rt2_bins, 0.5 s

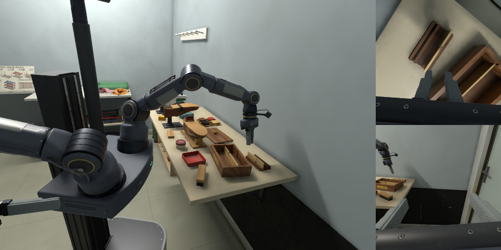R 175 -480 1091, 91 42 -7, 42 -89 16, 110. L 650 217 932, 12 -19 -97, -56 -82 9, 22. Base. Camera 418 -653 1358, -10 92 -38, 99 12 5

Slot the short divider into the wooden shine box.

0 128 128 128 128 128 128 0 139 133 128 119 100 62 204 128 128 128
